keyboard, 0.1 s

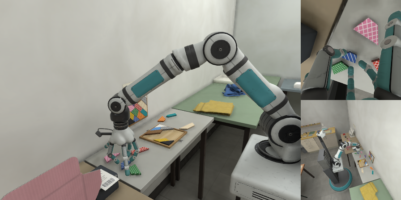R -130 508 733, 0 100 0, 85 0 52, 45, tips 0 -31 146, 113 -37 129, 18 25 146, -18 24 146, -113 -36 129. Base. Camera 542, -1 32 95, 100 4 0

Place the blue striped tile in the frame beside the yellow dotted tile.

> f5 z2
